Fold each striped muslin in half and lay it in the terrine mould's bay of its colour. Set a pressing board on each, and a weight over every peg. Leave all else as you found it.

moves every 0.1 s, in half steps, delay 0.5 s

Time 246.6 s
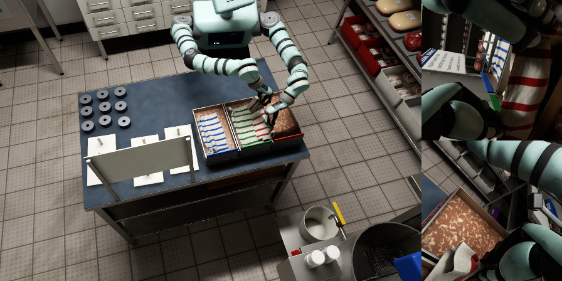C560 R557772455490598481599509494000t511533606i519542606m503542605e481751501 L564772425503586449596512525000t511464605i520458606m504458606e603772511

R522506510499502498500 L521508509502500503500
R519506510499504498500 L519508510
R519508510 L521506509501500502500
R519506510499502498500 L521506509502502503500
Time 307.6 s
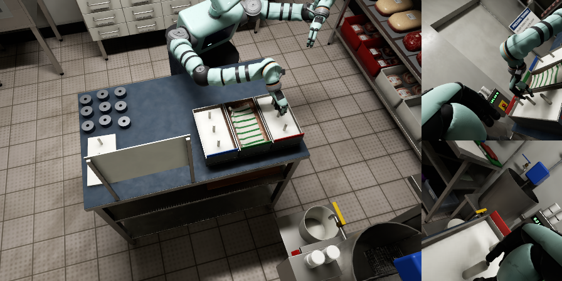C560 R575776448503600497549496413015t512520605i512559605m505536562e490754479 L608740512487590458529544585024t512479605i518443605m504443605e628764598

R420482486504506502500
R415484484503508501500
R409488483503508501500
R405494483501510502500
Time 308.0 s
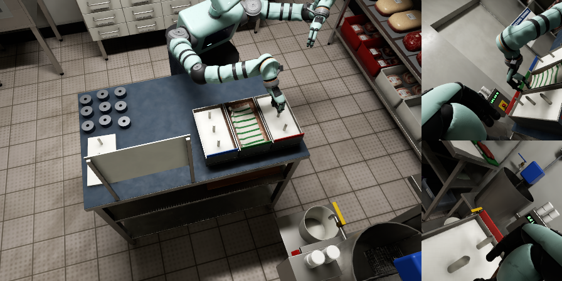C560 R567769446502600498547497412016t512519604i513560606m505536562e485751478 L608740512487590458529544585024t512479605i518443605m504443605e628764598

R402496482501510502500
R401496481501510502500
R400496479501512502500
R401498481501512502500
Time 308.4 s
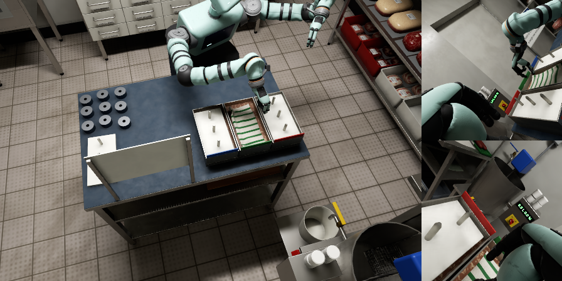C560 R549766443501600499542499409017t512519604i513560606m505536562e469750474 L608740512487590458529544585024t512479605i518443605m504443605e628764598

R402496482500510500500
R402496482500510500500
R401498481501512502500
R403496480501512502500
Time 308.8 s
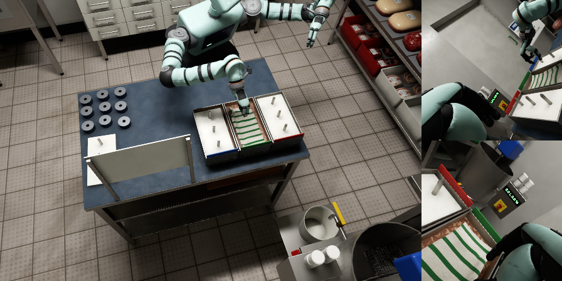C560 R530766439500600499536499407017t512519604i513560606m505536562e454749473 L608740512487590458529544585024t512479605i518443605m504443605e628764598

R404498481501510502500
R404500481501510502500
R404500481500510500500
R405504479500510500500
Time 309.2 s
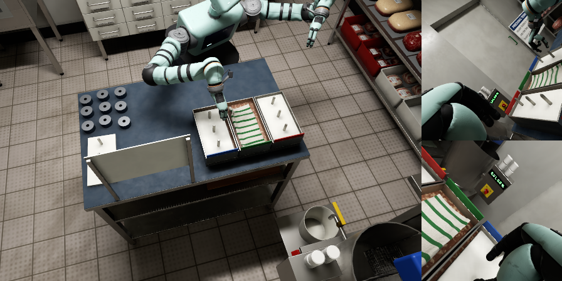C560 R508766434500600499528499404017t512519604i513560606m505536562e436750476 L608739512487590458529544585024t512479605i518443605m504443605e628764598

R405506479500512500500
R405506479500512500500
R405506479500510500500
R405508479501510502500
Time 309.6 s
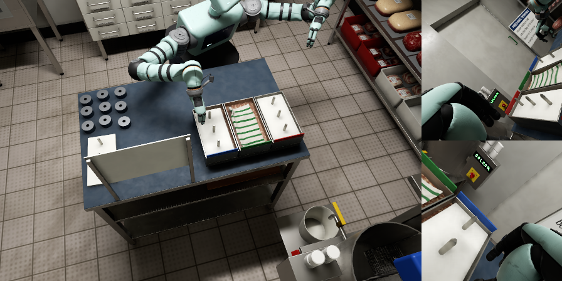C560 R484767429500600500519500402017t512519604i513560606m505536562e417749485 L608740512487590458529544585024t512479605i518443605m504443605e628764597

R405508479499510503500
R405508479498510501500
R406506478500510500500
R406506478500510500500
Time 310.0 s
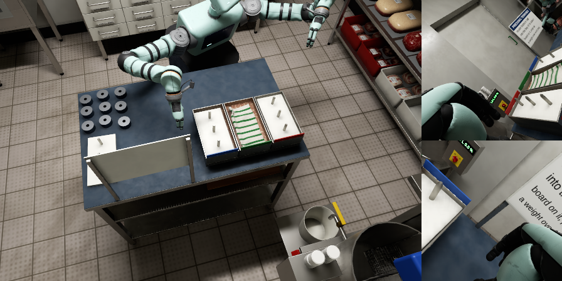C560 R463769424501600500511500401017t512519604i513560606m505536562e406747495 L608739512487590458529544585024t512479605i518443605m504443605e628764597

R407508479498512501500
R406508480498512501500
R405508479498510501500
R405508479498510501500
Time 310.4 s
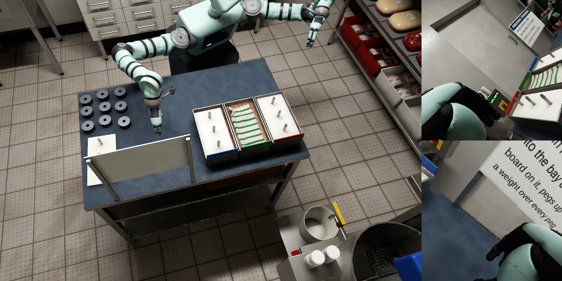C560 R441772418500600500503500400017t512519604i513560606m505536562e400744503 L608739512487590458529544585024t512479605i518443605m504443605e628764597

R406508480501510502500
R410508480501510502500
R417510481498510501500
R426514483498508501500
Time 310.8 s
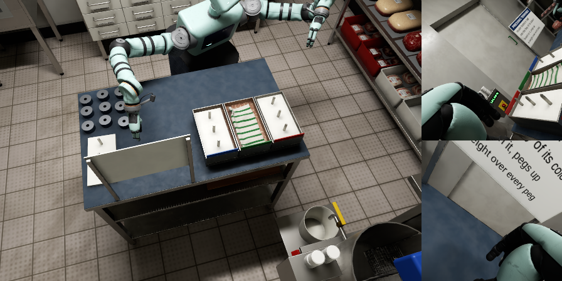C560 R420774413501600500495500400017t512519604i513560606m505536562e398743507 L608739512487590458529544585024t512479605i518443605m504443605e628764597

R437518483498506501500
R448522486
R455524487499504503500
R456524488
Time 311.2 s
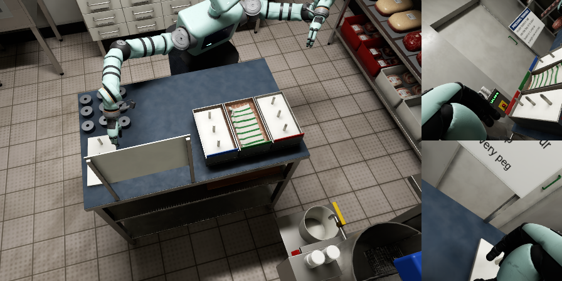C560 R402777409500600500488500401017t512519604i513560606m505536562e399744505 L607739512487590459529544585024t512479605i518443605m504443605e628764597

R462522490500504500500
R467518491
R476512495
R487506498
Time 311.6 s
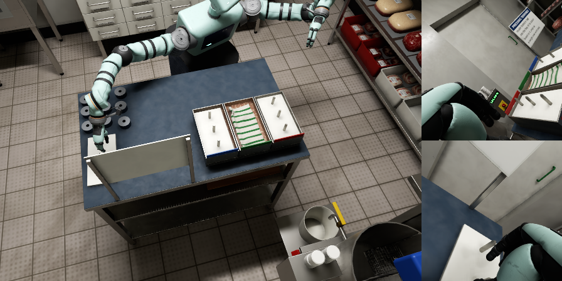C560 R387783404500600500484500401017t512519604i513560606m505536562e401748499 L607739512487590459529544585024t512479605i518443605m504443605e628764597

R494500501
hold
hold
hold
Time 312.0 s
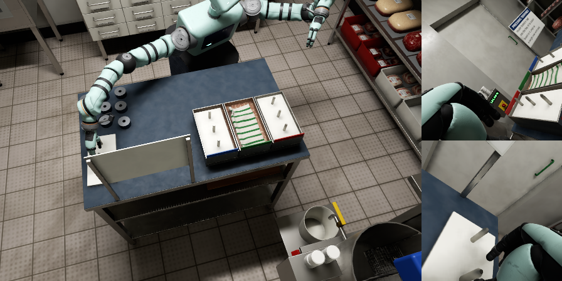C560 R380787402501600500482500402017t512519604i513560606m505536562e404751495 L607739512487590459529543585024t512479605i518443605m504443605e628764597

hold
R505496504
hold
R503494505
hold
R502496503
